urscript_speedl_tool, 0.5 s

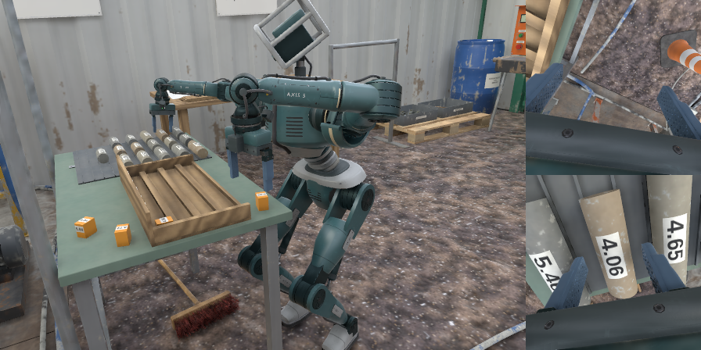R -497 457 1807, -12 99 -6, -88 -13 -45, 64. L -47 344 853, 0 100 0, 67 0 -74, 110. Base. Camera 507, -2 37 93, 100 5 0

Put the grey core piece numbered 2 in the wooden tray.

speedl(in_tool([0.001, -0.002, 0.038, 0.00, 0.01, 0.00]), a=5) # right
rq_move(107) # right
speedl(in_tool([0.000, 0.000, 0.000, 0.00, 0.00, 0.00]), a=5) # left
rq_move(0) # left
set_base([0.000, 0.000, 0.000])
